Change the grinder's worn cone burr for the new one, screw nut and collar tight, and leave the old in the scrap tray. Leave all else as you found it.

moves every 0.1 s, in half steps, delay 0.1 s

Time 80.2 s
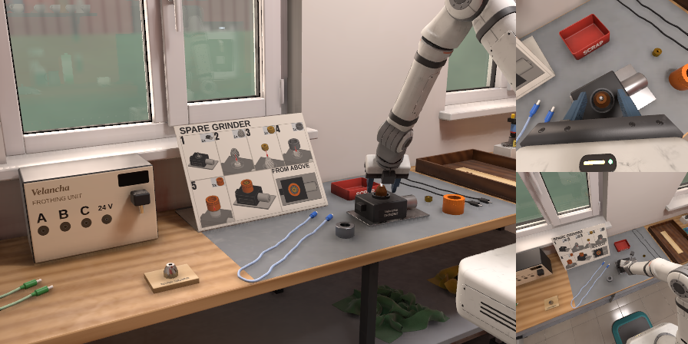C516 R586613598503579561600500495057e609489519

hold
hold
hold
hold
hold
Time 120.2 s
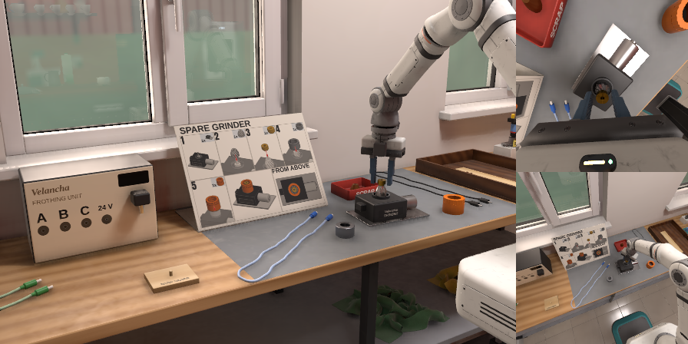C516 R585609596500600500589500455035e615494528

R500500500500500500476
hold
hold
hold
hold
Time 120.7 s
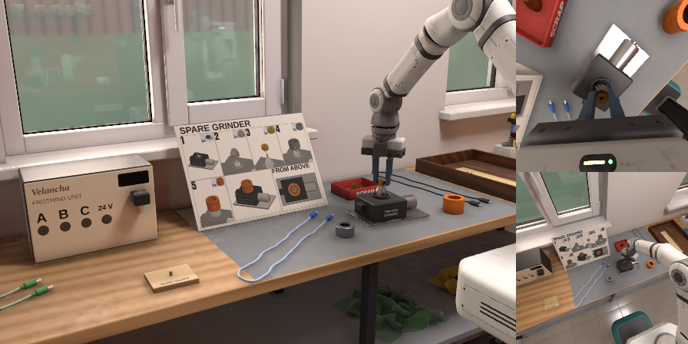C516 R586609596500600500589500455022e615494528

hold
R500498500500514500500
R500498500500540500500
R500498500500570500500
R500498500500594500500
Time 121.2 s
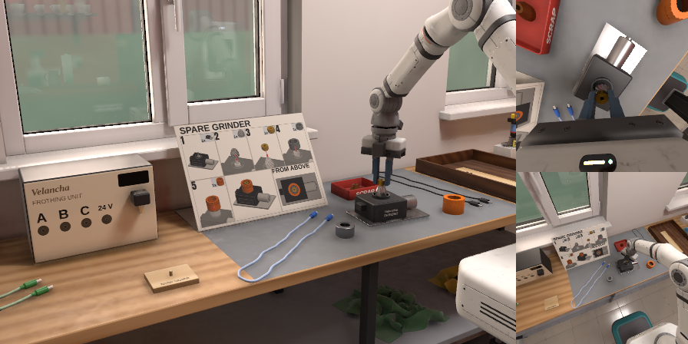C516 R586609596500600500580500440022e615494528

R500498500500608500500
R500498500500614500500
R500498500500614500500
R500498500500614500500
R500498500500616500500
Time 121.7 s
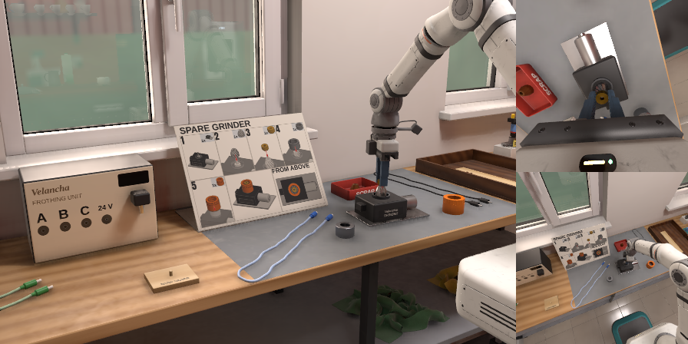C516 R586609596500600500500500400022e615494528

R500498500500616500500
R500498500498614499500
R500500500498614499500
R500500500500616500500
R500500500500616500500
